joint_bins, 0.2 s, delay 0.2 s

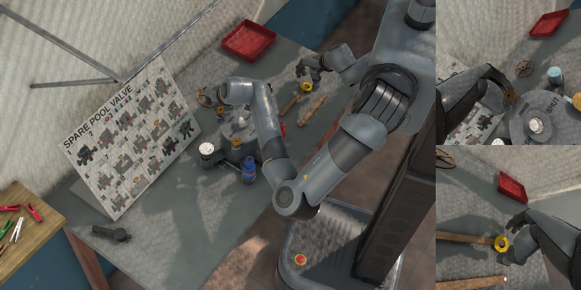R joints -26 49 -45 127 -26 -77 101, 308 -252 40, 0 1 -100, 77 -64 -1, 62, tips 17 8 123, 27 86 125, 6 86 124, -13 40 67. L joints 20 39 -46 116 28 -63 23, 510 61 139, -1 0 -100, -80 60 0, 21, tips 17 -26 124, 25 -63 125, 6 -63 124, -14 -43 57. Torso joints 768. Camera 127 1063 1407, 22 -55 -80, -93 -37 0

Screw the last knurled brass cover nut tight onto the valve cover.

128 128 128 128 128 128 128 164 128 128 128 128 128 128 128 128 128 128 128 128 135 133 127 124 153 133 98 15 128 128 128 128 128 128 128 128 128 128 128 128 128
